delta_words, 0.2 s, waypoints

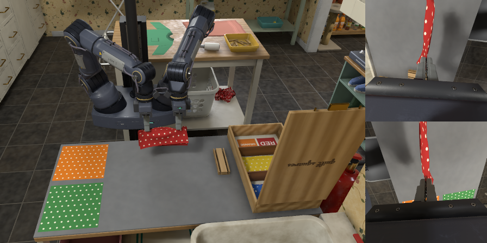R -124 767 925, 2 99 -16, 11 -17 -98, 2. L -2 767 937, 2 99 -17, -10 17 98, 2. Base. Camera 946, 1 62 78, 100 -2 0

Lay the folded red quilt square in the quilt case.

R right 4 up 2 away 4 tipaway 0 close 2 L right 5 up 2 away 4 tipaway 0 open 4 B500500500
